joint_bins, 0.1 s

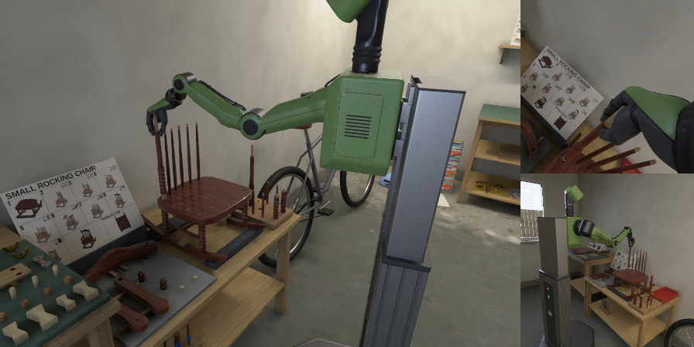R joints 62 2 57 -78 1, 764 -183 450, 7 -1 -100, 100 -6 7, 10, tips 16 36 124, 24 62 126, 6 59 125, -10 42 56. Torso joints 764. Base. Camera 17 917 838, 27 -88 -39, -95 -31 3

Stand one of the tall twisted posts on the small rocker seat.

127 128 129 128 128 0 128 128 128 128 128 128 128 128 128 128 128 128 128 128 128 128
